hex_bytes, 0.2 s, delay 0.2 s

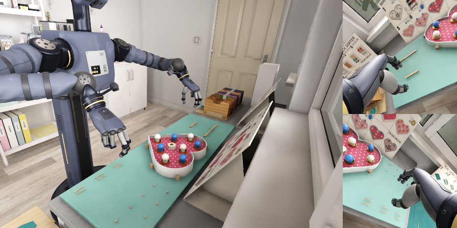R -160 346 520, 0 100 0, 84 0 -55, 56, tips 15 11 124, 24 83 125, 6 82 126, -10 40 66, -22 39 59. L 123 347 994, 0 100 0, -84 0 54, 56, tips 15 -11 124, 24 -82 126, 6 -82 125, -10 -40 66, -22 -39 59. Base. Camera 489, 2 39 92, 100 -6 0

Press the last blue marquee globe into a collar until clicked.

done
